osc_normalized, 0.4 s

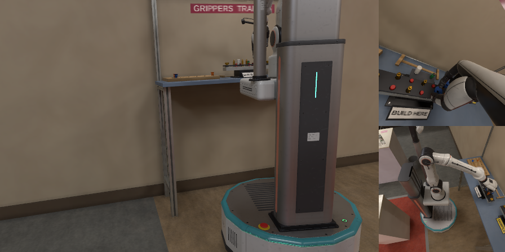R 562 -15 981, 4 -3 -100, 99 -16 5, 4, tips 37 47 176, 29 87 178, 8 57 91, -14 54 84, -30 53 77. Base. Camera -1214 513 934, 98 -4 -21, -5 -100 -5

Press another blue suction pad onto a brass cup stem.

[0.000, 0.000, 0.000, 0.000, 0.000, 0.000, 0.65, -0.014, -0.083, 0.004, -0.010, 0.088, 0.010, 0.000, 0.000, 0.000, 0.000, 0.000, 0.000, 0.000, 0.000, 0.000, 0.000, 0.000, 0.000]
